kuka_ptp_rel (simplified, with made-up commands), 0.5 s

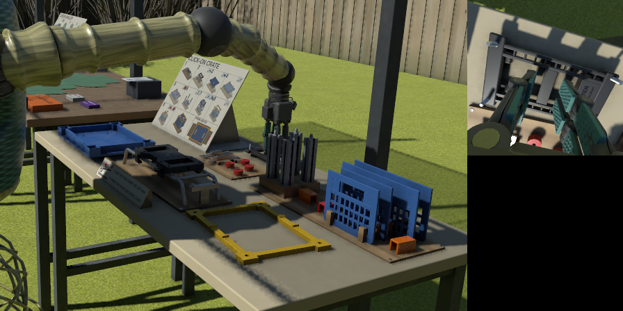R joints 100 0 50 48 -54 -69 36, 967 63 51, 0 0 -100, 3 -100 0, 36. Torso joints 553. Base. Camera -112 -1554 562, 48 83 -27, 87 -49 5

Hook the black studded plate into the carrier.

PTP_REL {A1 -1.04, A2 -0.15, A3 -0.13, A4 -0.47, A5 -0.42, A6 0.65, A7 -0.08}
SET_torso({t1 -0.9})
